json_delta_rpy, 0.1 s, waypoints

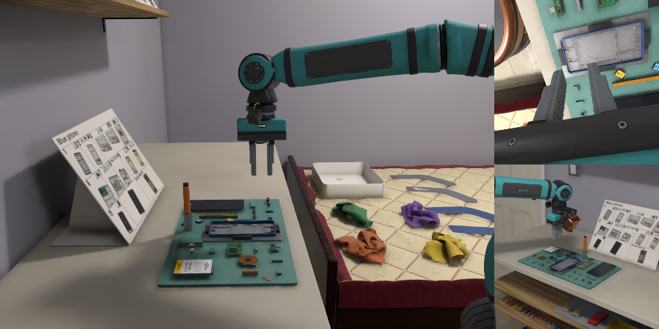R 585 -131 976, -1 9 -100, 99 11 0, 26. Base. Camera 538 821 1274, 8 -95 -29, -100 -8 -1

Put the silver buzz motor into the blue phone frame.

{"arm": {"position": {"x": 81.4, "y": -44.9, "z": -50.8}, "rotation": {"roll": 1.4, "pitch": 0.0, "yaw": 0.1}, "grip": 0.19}, "base": {"forward": -0.1, "left": 0.1, "turn_left": 0.0}}
